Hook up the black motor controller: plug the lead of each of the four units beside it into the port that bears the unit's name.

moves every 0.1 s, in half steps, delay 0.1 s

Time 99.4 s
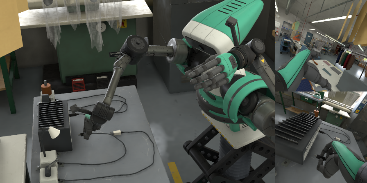C530 R437755604466594497489500599001t518534606i518558608m507544564r491541557l479540553e489687653 L528640514407534487503541591096t515512623i521394624m504394625r487393622l472396602e617698505

R497500500m500501498r499501499l500501499
hold
hold
Rr500502499l500501499
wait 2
R494500499500498500500
R489500499500496500500
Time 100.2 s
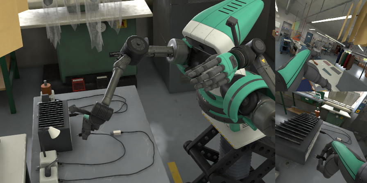C530 R436755604466594496488500599002t518534606i518558608m507545563r490543556l478542551e489687653 L529640514407534487503541591096t515512623i521394624m504394625r487393622l472396602e617698505

R482500496
R478500494500496500500
R482500496
R489498499
R492498499
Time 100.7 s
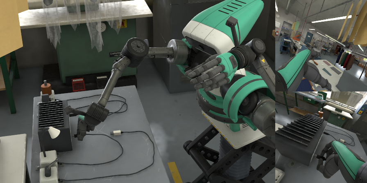C530 R432755603466594495485500599002t518534606i518558608m507545563r490543556l478542551e490689652 L528640514407534487503541591096t515512623i521394624m504394625r487393622l472396602e617698505

R492498499
R492500499501504502500
R492500499500506503500
R493500498498506501500
R494500499
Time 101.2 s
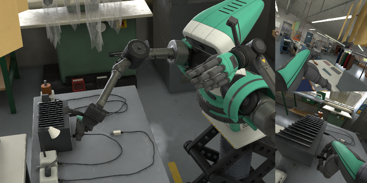C530 R431755602465594496488500599002t517535606i518558608m507545563r490543556l478542551e490690650 L529640514407534487503541591096t515512623i521394624m504394625r487393622l472396602e617698505

hold
hold
hold
R494500502t502510495i502489493m500500501r500500501l500499501
R491500502502504499500t504520489i505481486m500500502r500499501l501499501
R487500500502508499500t506529479i507473476
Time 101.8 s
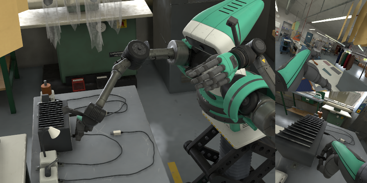C530 R430755602465594496489500599002t517535606i518558608m507545563r490543556l478542551e490691649 L529640514407534487503541591096t515512623i521394624m504394625r487393622l472396602e617698505

R484502500500510500500t506530478m499500500
R482500499498512501500t506530478i507472475m500500499r500501499
R476500501498514501500l500500499
R476500501500512500500i508471474
R477500503501510502500e508530478
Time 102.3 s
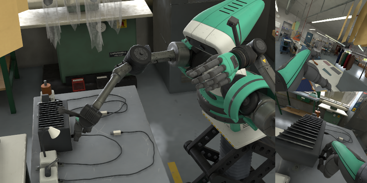C530 R429755601466594500499500600000t515537605i518559608m507545563r490543556l478541551e493695643 L529640514407534487502541591096t515512623i521394624m504394625r487393622l472396602e617698505

R478500504t508528478i508470475
hold
R482500506500502500500
hold
hold
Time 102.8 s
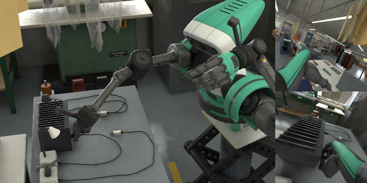C530 R428755601465594501502499600000t512539604i518560608m507545563r490543556l478541551e493698641 L530640514407534487502541591096t515512623i521394624m504394625r487393622l472396602e617698505

R479500506500510500500
R474500503500518500500
R475502504500520500500
R482500506498512501500
hold
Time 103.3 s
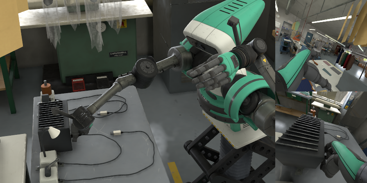C530 R426755601466594505512500599000t509540604i518560608m507545563r490543556l478541551e500707631 L530640515407534487502541591096t515512623i521394624m504394625r487393622l472396602e617698505

hold
hold
R489502509501494502500
R495500509501488502500e455468563
R499500508500484500500e461474564
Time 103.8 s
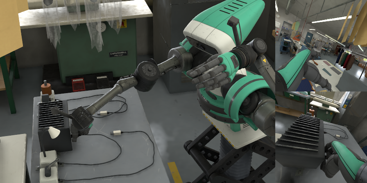C530 R427755601465593504510499600000t509540604i518560608m507545563r490543556l478541551e495702637 L530640514407534487502541591096t515512623i521394624m504394625r487393622l472396602e617698505

R503498508499480498500
R507498509499476498500
R507498509500484500500
R505498506500494500500
hold
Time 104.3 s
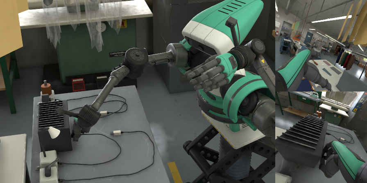C530 R427755601465594498494499600000t513539605i518560608m507545563r490543556l478541551e490697647 L528640514407534487503541591096t515512623i521394624m504394625r487393622l472396602e617698505

hold
R502498503
hold
R502498503
hold
Rt506519487i505478487
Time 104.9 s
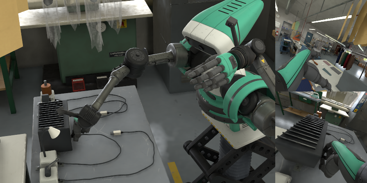C530 R427755601465594498494499600000t513539605i518560608m507545563r490543556l478541551e490698647 L528640514407534487503541591096t515512623i521394624m504394625r487393622l472396602e617698505

Rt501505498i501494498
Rt500499500i500501500
hold
Rt501499499i500502499
Rt501499499i500502499
Rt501494500i499504500m500499503r500499502l500499501
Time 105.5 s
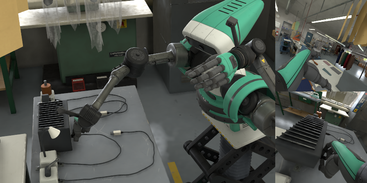C530 R428755601465594498494499600003t513536605i518562608m507545563r490543556l478541551e490698647 L529640514407534487503541591096t515512623i521394624m504394625r487393622l472396602e617698505

Rt503494501i499504500m500499506r500500504l500498505
Rt504495501i500501500m500500506r500499505l500499504
Rt503499501i500499500m500500506r500499503
Rm500500505r500497504l501500502
hold
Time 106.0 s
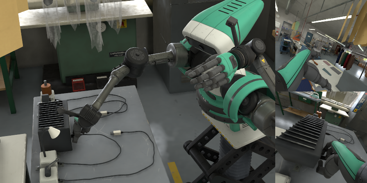C530 R428755601465594498494500600009t517530606i518564608m507544571r490542561l478540555e490698647 L529640514407534487503541591096t515512623i521394624m504394625r487393622l472396602e617698505

Rt501501500r500499503
R501496502m499500502r500500502l500500502
R505486503
R515470509t500496500i500504500r500500502l500500502
R530456512
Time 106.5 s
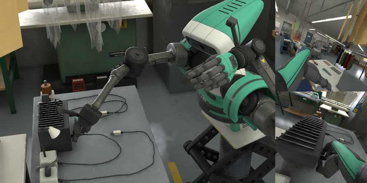C530 R429753602465594498494499600008t518530606i518564608m506544574r490540565l479540558e489695650 L528640514407534487503541591096t515512623i521394624m504394625r487393622l472396602e617698505

R548450516
R567456524502498503500
R582468530502496503500e497446555
R590482534502496503500e510434545 Le500500500
R594494536504498502500e519430534
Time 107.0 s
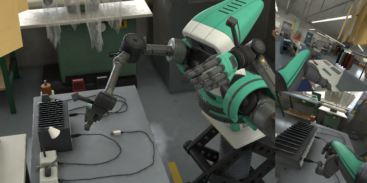C530 R442743607463593498492499600014t517526606i518568608m506544575r490540566l479540559e488685660 L528640514407534487503541591096t515512623i521394624m504394625r487393622l472396602e617698505

R595504535504498502500e528428519
R593512534e525442516
R591516535503500500500e515466516
R581520533503498500500e515474506
R562520525503498500500e518474496
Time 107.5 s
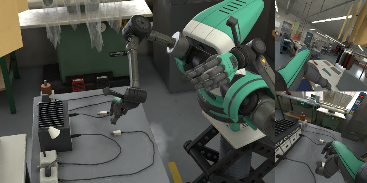C530 R469745617460592499490496599014t517526606i518568608m506544575r490540566l479540559e494668667 L529640514407534487503541591096t515512623i521394624m504394625r487393622l472396602e617698505

R542516515503500500500e512482493
R525508509
R512504503
hold
hold
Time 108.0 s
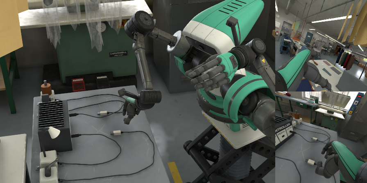C530 R478748620459591500489495599014t517526606i518568608m506544575r490540566l479540559e496666666 L529640514407534487503541591096t515512623i521394624m504394625r487393622l472396602e617698505

R500500500
hold
Ri499500501
Rt500496506i499505508m500500506r500500502l500499501
Rt500485515i499518516m499504524r500497515l501497508
Rt502471517i499529515m498535546r498516543l500503531
Rt499468509i501529506m499559541r496547552l496531547
Ri503512501m500555522r497561535l493562533
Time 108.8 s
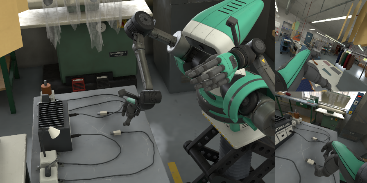C530 R478748620459591501489495599060t519504624i517596626m505561615r489545600l479538583e495666666 L529640514407534487503541591096t515512623i521394624m504394625r487393622l472396602e617698505

Rt497489499i503506499m499528504r500545511l493556511
Ri503502499m500510499r501525499l498531495
Rr500512498l500510496
Rl500506497
Rm500501500r500502499
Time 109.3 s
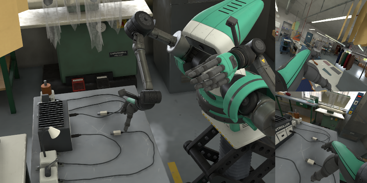C530 R478748620459591501489495599096t515488623i520602625m504606625r487606622l473602604e496666666 L529640514407534487503541591096t515512623i521394624m504394625r487393622l472396602e617698505

hold
Rt500507502i501500500m500497500r500497500l500498501
R496500501500500497500i500498500m500495500r500495500l500497502
R492504499501500494500t500508501i500496500m500493500r500492500l500495503
R486508498501500492500t500506500i500494499m500490500r500489500l500493503
R480510498500500487500t500507500m500488500r500488500l500491504
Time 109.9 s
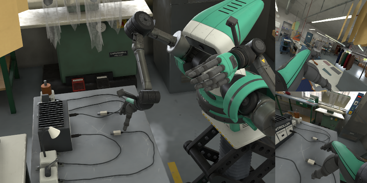C530 R476749620462592501489495599086t515496624i521594627m504600625r488600621l472600605e495667666 L529640514407534487503541591096t515512623i521394624m504394625r487393622l472396602e617698505

R479514496500500484500t499510500i500497498m500488500r500488500l500493503
R480516498502500486500t500513500i500494499m500488500r500494500l500492502
R483518498502500486500t500512500i500490500m500488500r500492500l500492501
R485520497502500483500t500511500i500489500m500489500r500493500l500492500
R486522498502502483500t500510500i500489500m500495500r500489500l500490500
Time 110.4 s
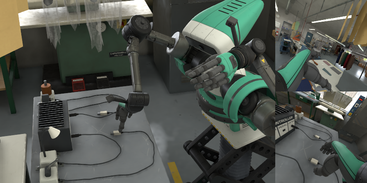C530 R472753619475597502489495599055t515512624i521584626m504580625r488584621l472585609e492672667 L529640514407534487503541591096t515512623i521394624m504394625r487393622l472396602e617698505

R489522499502502486500t500509500i500489500m500495500r500488500l500493500
R492522499502500486500t500502500i500495500m500495500r500495500l500494500
R494522499500500487500t500502500i500494500m500495500r500495500l500494500
R497522500501500492500t500503500m500496500
R497518500t500501500i500499500m499500500
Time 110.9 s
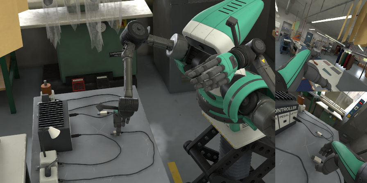C530 R470759619488599504489495599035t515521625i521571626m504571625r488572622l472573609e489677665 L529640514407534487503541591096t515512623i521394624m504394625r487393622l472396602e617698505

R500512500t501511498i500494499m500496499
R500506500t500502500i500499500m500499500
Rt500508499i500496499m500498500
Rt500497500i500502500m500501500
Rt499496501m500501500
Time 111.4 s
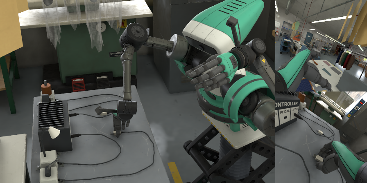C530 R470761619489599504489495599025t515528624i521566625m504569625r488570622l472572609e489678665 L529640514407534487503541591096t515512623i521394624m504394625r487393622l472396602e617698505

hold
Rt500495501
Rt500495501i500501500
R500502500t500499501i500498500m500498500r500497500l500497500
R500500500t500502500i500498500m500499500
R500498500t501510498i500494499m500497499r500495500l500495500
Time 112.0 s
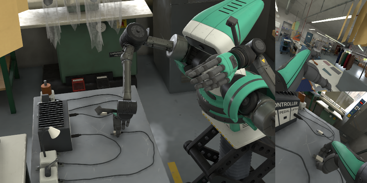C530 R470761619489599504489495599026t515527624i521568625m504569625r488568622l472570609e489678665 L529640514407534487503541591096t515512623i521394624m504394625r487393622l472396602e617698505

Rt502519494i500490497m500495498r500495500l501495500
Rt502525491i500487496m500493498r500496500
Ri500489497m500494499r500497500l500497500
R500496500i499488496
R500488500t502517493i499486495m500493498r500498500l500498500
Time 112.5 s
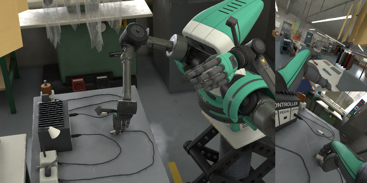C530 R470761619489599504489494599011t516538622i521564625m504565624r488562622l472564609e489678665 L529640514407534487503541591096t515512623i521394624m504394625r487393622l472396602e617698505

R497478502i499485495r500498500l500498500
R489460509500498500500t502518493m501493498r500498500
R478448514l500499500
R454450526500496500500
R429462533503492500500t502519492i500485495m500492497r500499500l500499500
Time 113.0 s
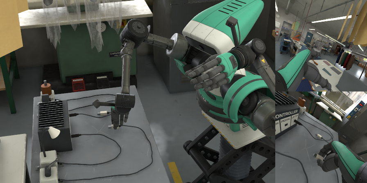C530 R466752621489599504487495599011t516538622i520563624m504564625r488560622l472562609e490674670 L529640514407534487503541591096t515512623i521394624m504394625r487393622l472396602e617698505

R413480532503492500500e500496520
R410496527503492500500e497506505
R410506517501492502500
R415510508501494502500t502521492i499486496m500493498r500499500l500499500
R432510500501496502500
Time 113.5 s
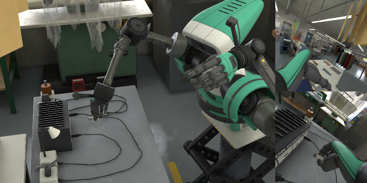C530 R443749628489599505481493598010t516537622i521563625m504564625r488559622l472561609e489677671 L529640514407534487503541591096t515512623i521394624m504394625r487393622l472396602e617698505

R452508497
R472504497t502522491i500484495m500491497r500498500l500499500
R488502497
hold
hold
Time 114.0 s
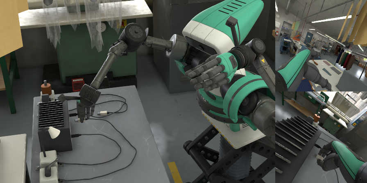C530 R433750628488599505479492598010t516538623i522563626m503563625r488558622l472559609e488680668 L529640514407534487503541591096t515512623i521394624m504394625r487393622l472396602e617698505

hold
Rt502523490i499484494m501491497l501499500
hold
hold
R496500498501502502500
R492500496501506502500
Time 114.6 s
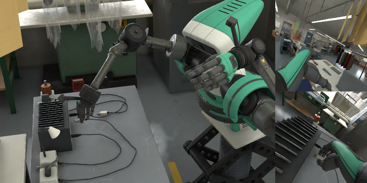C530 R433750628488599505479492598010t516537623i522562625m504563626r488558622l473558609e488680668 L529640514407534487503541591096t515512623i521394624m504394625r487393622l472396602e617698505

R485500494502508499500
R481498495502506499500
R484498495e497518490
R490500497e494518499
R493500501
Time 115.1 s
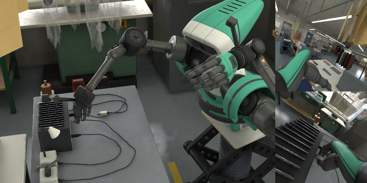C530 R429750626488599507484491598010t516537623i522562625m504563626r488558622l473558609e487684664 L529640514407534487503541591096t515512623i521394624m504394625r487393622l472396602e617698505

R493500501
R490496497
R492500499
R494500499
hold
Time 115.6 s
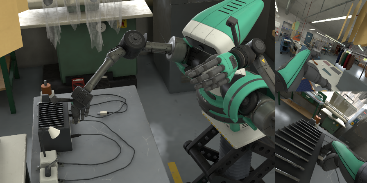C530 R428750626488599507484491598010t516537623i522562625m504563626r488558622l473558609e487685663 L529640514407534487503541591096t515512623i521394624m504394625r487393622l472396602e617698505

hold
R494500499t503529486i498480493m500489496r500498500l500499500
R493500501t507544471i498471487m501484493
R492500499t508548465i498468484m501482492r501491496
R489500499t509549464i499467483m501481491r501490496
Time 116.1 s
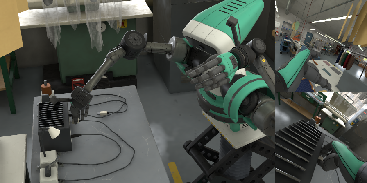C530 R427750626489599507484491598009t515538623i520562626m504563626r487557622l473558609e487686663 L529640514407534487503541591096t515512623i521394624m504394625r487393622l472396602e617698505

R484500500l500499500
R480500500i499466482m501481491
R480500500t509550463m502481491l500498500
R477500500500502503500
R474502500
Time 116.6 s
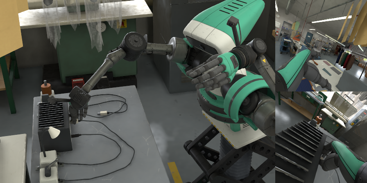C530 R426750625489599507484491598009t515538623i520562626m505562625r487555622l473556609e487687660 L530640514407534487503541591096t515512623i521394624m504394625r487393622l472396602e617698505

R476502498
hold
hold
hold
R487500500
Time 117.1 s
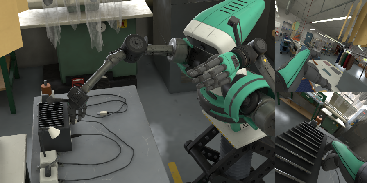C530 R424750625489599508485491598009t514538623i520562626m507562626r487555622l473555609e487688659 L530640515407534487502541591096t515512623i521394624m504394625r487393622l472396602e617698505

R494500502
R500502503
R504500502
R504500502
hold
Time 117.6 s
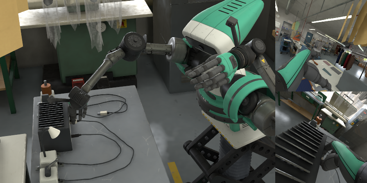C530 R425750625488599507484491598009t516538623i521561626m508562626r487555622l473555609e487686661 L528640514407534487503541591096t515512623i521394624m504394625r487393622l472396602e617698505

hold
Rt509550464i499467483
Rt506540476i499475488m497486493r501498498l499504501
Rt501512495i500493497m497497497r500506500l499509501
Rt499490501i500505500m498505500r500509500l500510500
Rt499487501i500507500m499506500r500514500l499511499
R501500502t499486501i500507500m499506500r500510500l501508499
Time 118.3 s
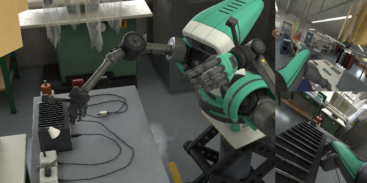C530 R425750626488599507485491598016t516533623i521564625m505565625r487562621l472565610e487686662 L528640514407534487503541591096t515512623i521394624m504394625r487393622l472396602e617698505

Rt499493501i500503500m499503500r500505500
Rt500499500
Ri500499500m500499500
hold
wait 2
R503488500
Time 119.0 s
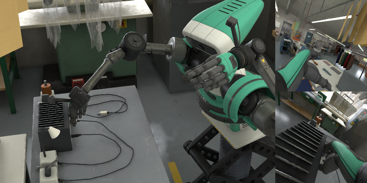C530 R425750626488599507485491598028t515525624i521568625m504568625r487569621l473571609e487686662 L529640514407534487503541591096t515512623i521394624m504394625r487393622l472396602e617698505

R508476504t500499500i500501500m500501500r500501500l500501500
R520462512498500501500
R534456524498500504500
R551462539498500507500
R563476552497502510500
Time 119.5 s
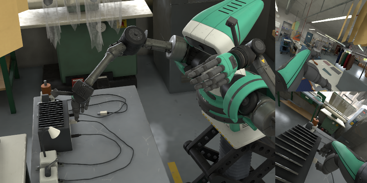C530 R431742629485599506485492598030t515524624i521569625m504569625r487570621l473572609e488678672 L528640514407534487503541591096t515512623i521394624m504394625r487393622l472396602e617698505

R570490560497502512500
R571504561497502512500
R571514561496502511500e519484579
R570520560496504511500e521488572
R567524559497504512500
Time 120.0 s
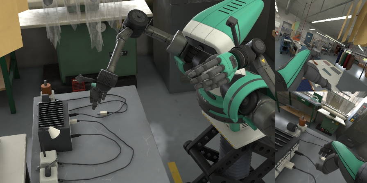C530 R449742645474596503487494599030t515524624i521569625m504569625r487570621l473572609e493672695 L529640514407534487503541591096t515512623i521394624m504394625r487393622l472396602e617698505

R563524555497502510500
R549522543498502507500
R535518531499502506500
R521510517
R511504507
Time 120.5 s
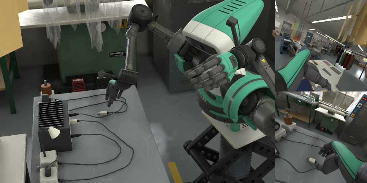C530 R462748656466594501489495599030t515524624i521569625m504569625r487570621l473572609e496673706 L529640515407534487503541591096t515512623i521394624m504394625r487393622l472396602e617698505

R504502505
hold
hold
hold
hold
